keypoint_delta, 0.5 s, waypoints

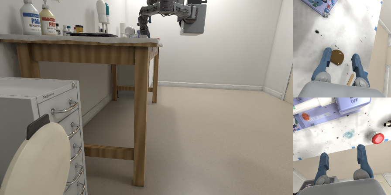R 25 -247 1921, 0 100 0, 9 0 100, 72. L -11 -60 1543, 13 70 70, 95 -29 11, 51. Base. Camera 765, 1 28 96, 100 -3 0

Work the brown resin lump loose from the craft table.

R501500500 L542494517507515479516515482 B500500500
